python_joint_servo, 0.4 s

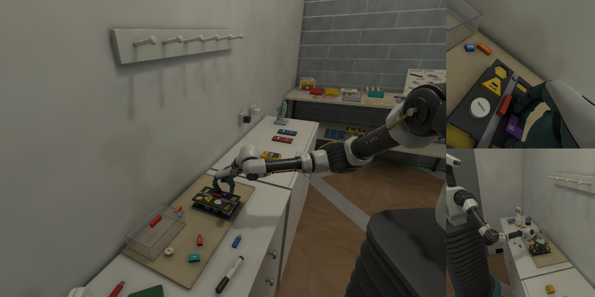R joints -2 46 83 25 -50 36, 425 -569 886, 2 -1 -100, 85 -52 2, 39, tips 15 18 124, 24 72 125, 7 71 125, -10 41 61, -21 39 55. Torso joints 456. Base. Camera 443 218 1487, -2 -89 -45, -100 4 -3
arm.servo_j([-0.038, 0.797, 1.455, 0.434, -0.870, 0.621])
arm.gripper.move(0.039)
arm.move_thumb(0.015, 0.018, 0.124)
arm.move_index(0.024, 0.072, 0.125)
arm.move_middle(0.007, 0.071, 0.125)
arm.move_ring(-0.010, 0.041, 0.061)
arm.move_little(-0.021, 0.039, 0.055)
torso.move(0.456)
base.move(0.000, 0.000, 0.000)

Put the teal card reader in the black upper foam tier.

arm.servo_j([0.010, 0.715, 1.579, 0.258, -1.082, 0.801])
arm.gripper.move(0.034)
arm.move_thumb(0.015, 0.022, 0.124)
arm.move_index(0.024, 0.071, 0.126)
arm.move_middle(0.007, 0.072, 0.126)
arm.move_ring(-0.010, 0.040, 0.066)
arm.move_little(-0.021, 0.039, 0.058)
